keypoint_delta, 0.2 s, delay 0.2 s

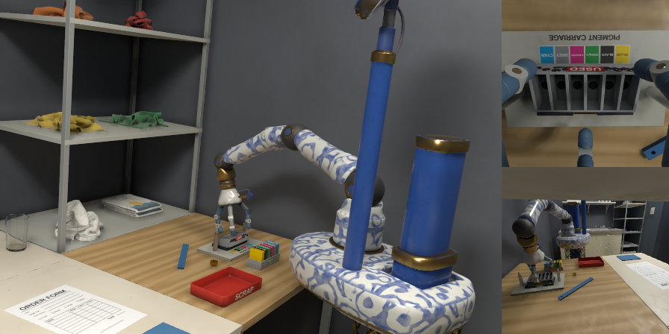R 2 608 1909, 25 96 -15, -86 14 -49, 104, tips 0 -60 147, 52 30 147, -52 30 147. Base. Camera 687, 2 19 98, 99 -10 0

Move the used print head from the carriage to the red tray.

R507526496504500502497501498t500500500i501500500m500500500
